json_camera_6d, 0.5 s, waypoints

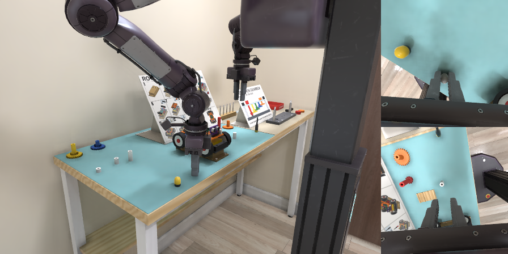R 201 -122 1027, -1 96 29, 65 23 -73, 21. L 14 132 759, -1 96 29, 14 -29 95, 13. Base. Camera 364, 1 -96 -29
{"right": {"position": [0.201, -0.122, 1.027], "rotation": [0.762, -0.182, 0.622, 0.648, 0.226, -0.727], "gripper": 0.021}, "left": {"position": [0.014, 0.132, 0.759], "rotation": [-0.991, -0.045, 0.129, 0.137, -0.290, 0.947], "gripper": 0.013}, "base": [0.000, 0.000, 0.000]}

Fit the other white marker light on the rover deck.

{"right": {"position": [0.201, -0.122, 1.027], "rotation": [0.762, -0.183, 0.622, 0.648, 0.227, -0.727], "gripper": 0.021}, "left": {"position": [0.019, 0.073, 0.749], "rotation": [-1.000, 0.003, -0.026, -0.026, -0.296, 0.955], "gripper": 0.006}, "base": [0.000, 0.000, 0.000]}
